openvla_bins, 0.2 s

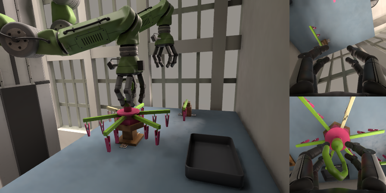R -44 15 565, 5 98 21, 46 -21 86, 38, tips 19 -28 147, 18 27 147, -18 27 147, -18 -27 146. L 101 -160 824, 5 98 21, -70 -12 70, 45, tips 18 31 147, 18 -30 146, -18 -30 146, -18 30 146. Base. Camera 283, -5 -98 -21

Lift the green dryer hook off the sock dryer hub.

123 129 124 132 216 147 77 128 128 128 128 128 128 128 128 128 128 128 128 128 128 128 128 128 128 91 128 128 128 128 128 128 128 128 128 128 128 128 128 128 128
